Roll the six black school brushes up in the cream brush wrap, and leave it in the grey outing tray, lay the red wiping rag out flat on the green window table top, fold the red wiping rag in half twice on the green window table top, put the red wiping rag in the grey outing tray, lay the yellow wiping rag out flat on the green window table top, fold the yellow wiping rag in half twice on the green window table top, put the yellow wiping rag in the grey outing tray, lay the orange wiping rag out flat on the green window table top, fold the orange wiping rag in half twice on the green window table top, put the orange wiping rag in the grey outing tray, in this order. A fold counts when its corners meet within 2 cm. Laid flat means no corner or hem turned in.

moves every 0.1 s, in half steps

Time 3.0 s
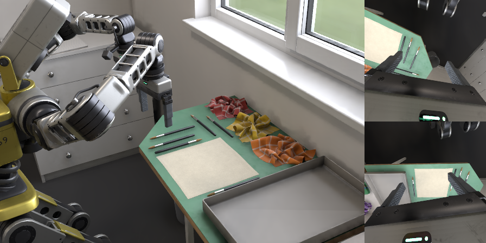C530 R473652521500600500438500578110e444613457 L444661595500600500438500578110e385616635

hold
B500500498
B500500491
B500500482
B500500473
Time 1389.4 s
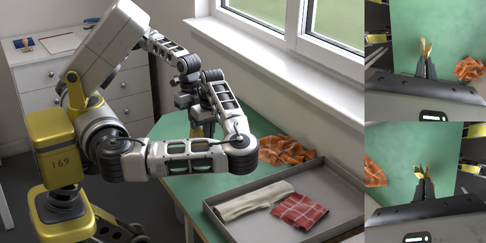C530 R510685542494599511412500452004e527646467 L500685560506599489588500548004e448623620

R491498489498498506500 L491498490498496506500
R489498488496496507500 L487498487496498507500
R488498485495496509500 L486500487495496509500
R487500483495496509500 L482500483495496509500
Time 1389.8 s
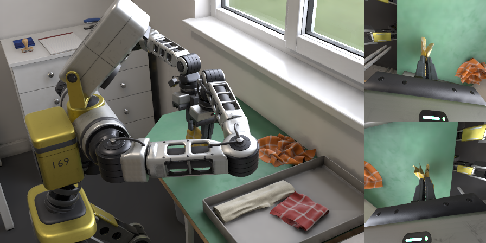C530 R507684539489599508414494450004e527647466 L497684558501599486586506550004e449623619

R486500480494496511500 L482500479495496509500
R482500477494494513500e498488487 L479500476494494511500
R479500474491492514500e498484487 L476500473491492514500
R477498469491492514500e498490487 L470500469490492516500
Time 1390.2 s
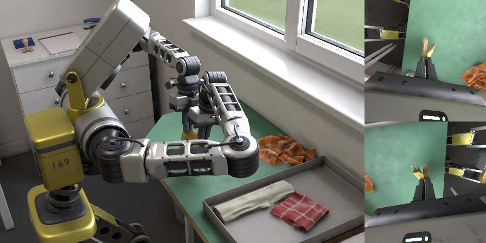C530 R504684534480598503417484447004e527645463 L493684552494598481583515553004e450624618

R476500466490492516500e498488482 L468500464489492515500
R474502464490492518500e496482480 L467500461489492515500
R472500463488492517500e496478482 L465500461488492517500
R471498462488492517500e496482486 L465500461488492517500
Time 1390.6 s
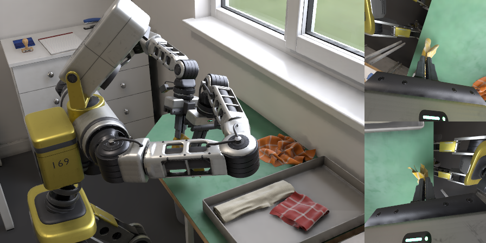C530 R498684527468595494422471444004e526642459 L486684544485595472578529556004e452626618

R470500464489492515500e498492489 L467500461489492515500
R472500465489492515500e499502491 L466500463489492515500
R474500466489492515500e498496489 L466502463487494514500
R473502468489494515500e496488492 L467502466487494513500
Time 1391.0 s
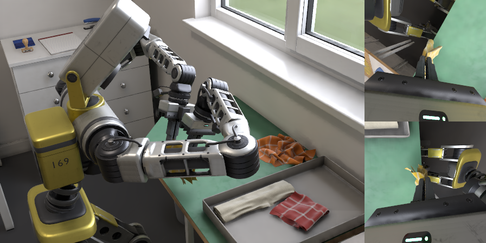C530 R492684519459590485430458442004e525641457 L479684536476590463571542557004e453628617

R473502468489494513500e497492490 L467502466489492513500
R471502467489494513500e498500493 L465502465489492513500
R471504467489494513500e498496495 L465504465489494513500
R472504469490494511500e497490490 L469504468488494511500
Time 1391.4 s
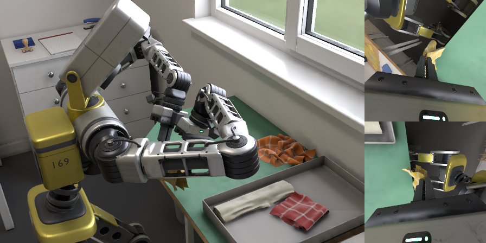C530 R486685513451584476437447443004e525640455 L472685529471584454563553557004e455631617

R476504473490494509500e498494493 L470504471490496509500
R477506475490496509500e499502496 L473506474490496509500
R479506476493496508500 L477506475493496508500
R482508479494496506500 L479508480494496506500
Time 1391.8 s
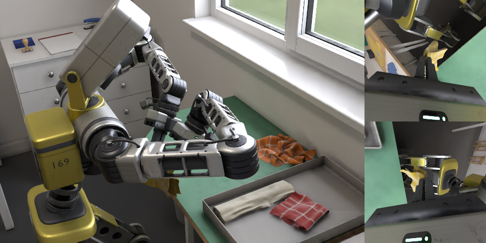C530 R481686507446579469443439445004e525640453 L466686523467579448557560555004e456634617

R483510482494498506500 L479510482494498506500
R486510485494498504500 L484512486e506506496
R492506491 L491508490e503496497
L495502496499500502500
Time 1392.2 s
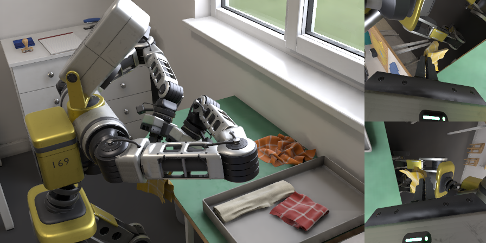C530 R478688504445576466445436446004e525641453 L463688519466576445555564554004e457635616

R500502500
hold
hold
hold
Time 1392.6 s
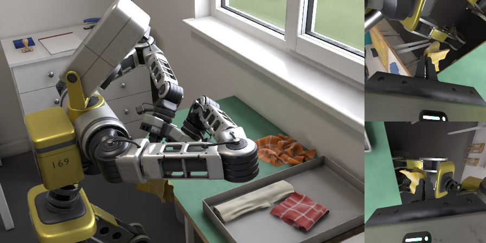C530 R478688504445576466445436446004e525641453 L463688519465576445554564554004e457636616

hold
hold
hold
hold
L500502500
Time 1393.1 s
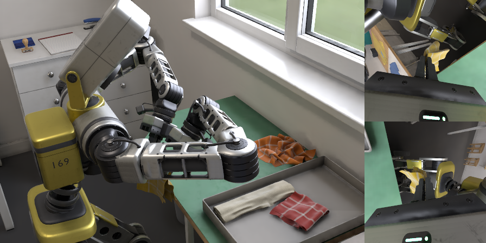C530 R478688504445576466445436446004e525641453 L463688519465576445554564554004e457636616

R497508497 L496510499
R496516494 L495518496
R496522494 L495520496
R497522497 L497520497
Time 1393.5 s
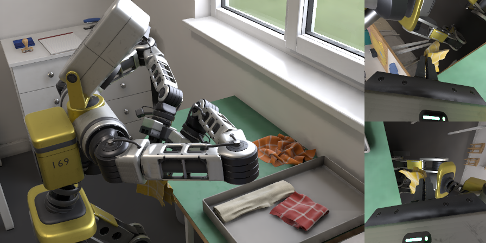C530 R477691503445576466445436446004e525643452 L462691519465576445555564554004e458637616

R500520500 L498522499
R502520501 L499522502
R502520501 L501520503
R504520501 L503518503
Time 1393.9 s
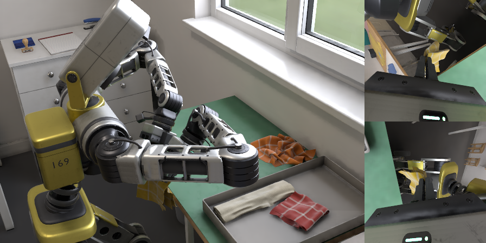C530 R477695503445576466445436446004e525645452 L462695519465576445555564554004e458640616

R507516504 L506516506
R509512510 L509514510
R514510513 L514510515
R519510517 L519510519
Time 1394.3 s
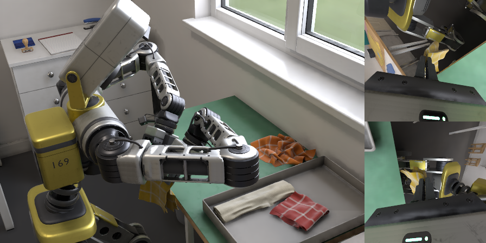C530 R479698505445576466445436446004e525646454 L464698521465576445554564554004e458642617

R521510520 L521510520e492500510
R521508520 L520508522e493498508
R521508520 L520508522e493502508
R521508520 L521508520e496510507
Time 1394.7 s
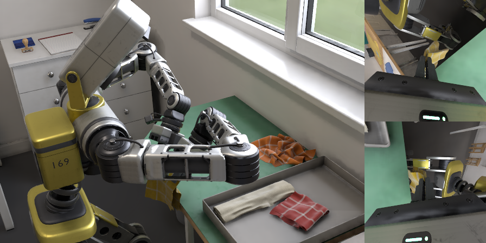C530 R483700510445576466445436446004e526647458 L469700525465576445554564554004e456643618

R523510520 L521508520503500499500
R523508520503500499500 L520508522503500497500
R523508520 L522510522
R522508522503500497500 L522508522503500499500
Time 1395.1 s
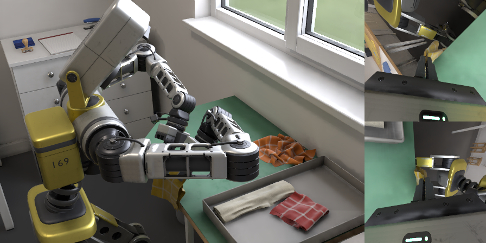C530 R488702514445577467445437445004e527648462 L473702529466577446555563555004e455644620

R522508522 L522508522
R522508522501500496500 L522508522503500497500
R525508521503500497500 L524508523
R525508521 L524506523501500496500
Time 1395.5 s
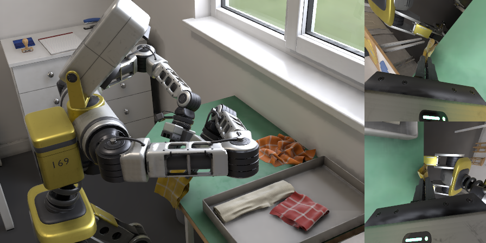C530 R493704519447578468444439444004e527648465 L478704534467578447556561556004e455645621

R524508523503500499500 L524508523503500497500
R524508523503500497500 L522508522503500497500
R522508522503500497500 L522508522e500498500
R522508522503500497500 L524508523501500496500
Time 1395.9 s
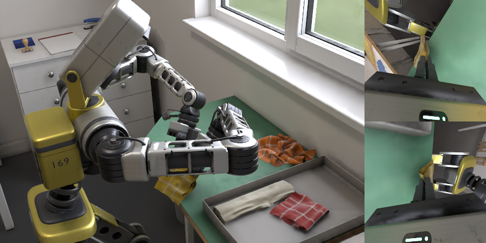C530 R498705524447580470443441443004e527649469 L483705539469580448557559557004e454646621

R524508523503500497500 L524508523503500497500
R523508520 L522510522503500497500
R523510520503500497500 L521510520503500497500
R521512520 L521510520503500497500
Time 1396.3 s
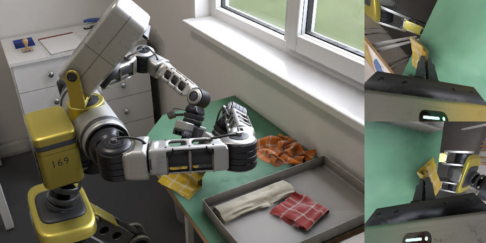C530 R503707528449581472442443442004e527650473 L488707544471581449559557558004e454647621

R521512520503500497500 L521512520503500497500
R519512519503500497500 L521512520
R519512519 L519512519503500497500
R519512519503500497500 L517512518
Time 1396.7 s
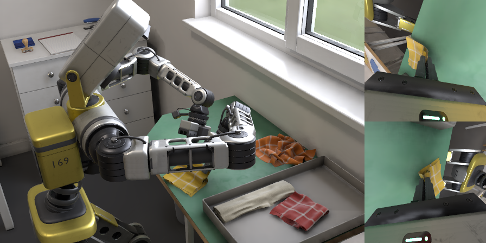C530 R507710533450582473441445441004e527651477 L492710548473583451560555559004e454648621

R518512517 L517514518503500497500
R518512515503500497500 L516514516e503500497
R516512514 L516512514503500499500
R514512513501500496500 L514510513503500499500
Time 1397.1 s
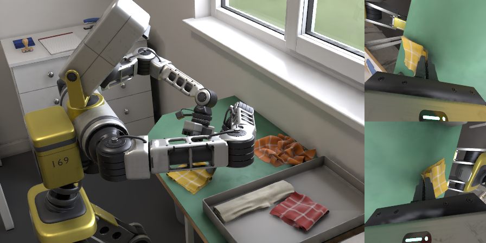C530 R510712536452584475440447440004e526652480 L496712551474584452561553559004e455648620

R513512513 L513510513503500499500
R511510512 L511510512
R509508510 L509508511501500498500
R508506507503500499500 L508506509
